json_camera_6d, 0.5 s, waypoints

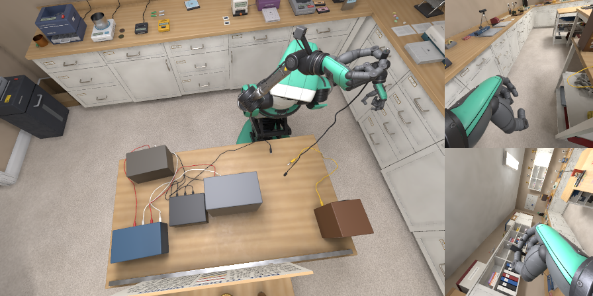R 374 -202 449, 85 -11 -52, -13 91 -40, 1, tips 19 35 106, 19 56 108, 7 46 62, -10 43 55, -22 42 50. L 832 -231 1137, -31 65 69, -65 -68 35, 18, tips 17 -24 107, 17 -69 108, 6 -43 74, -10 -40 66, -21 -39 60. Base. Camera 1110, -5 -42 -90
{"right": {"position": [0.374, -0.202, 0.449], "rotation": [-0.517, -0.410, -0.752, -0.130, 0.905, -0.404], "gripper": 0.001, "thumb": [0.019, 0.035, 0.106], "index": [0.019, 0.056, 0.108], "middle": [0.007, 0.046, 0.062], "ring": [-0.010, 0.043, 0.055], "little": [-0.022, 0.042, 0.050]}, "left": {"position": [0.832, -0.231, 1.137], "rotation": [-0.694, 0.340, -0.635, -0.649, -0.676, 0.348], "gripper": 0.018, "thumb": [0.017, -0.024, 0.107], "index": [0.017, -0.069, 0.108], "middle": [0.006, -0.043, 0.074], "ring": [-0.010, -0.040, 0.066], "little": [-0.021, -0.039, 0.060]}, "base": [0.000, 0.000, 0.000]}

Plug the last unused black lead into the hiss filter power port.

{"right": {"position": [0.453, -0.243, 0.476], "rotation": [-0.482, -0.385, -0.787, -0.046, 0.908, -0.416], "gripper": 0.000, "thumb": [0.019, 0.047, 0.100], "index": [0.021, 0.045, 0.100], "middle": [0.007, 0.046, 0.062], "ring": [-0.010, 0.043, 0.055], "little": [-0.022, 0.042, 0.050]}, "left": {"position": [0.832, -0.231, 1.137], "rotation": [-0.694, 0.339, -0.635, -0.649, -0.676, 0.349], "gripper": 0.017, "thumb": [0.017, -0.023, 0.107], "index": [0.017, -0.070, 0.108], "middle": [0.006, -0.043, 0.074], "ring": [-0.010, -0.040, 0.066], "little": [-0.021, -0.039, 0.060]}, "base": [0.000, 0.000, 0.000]}
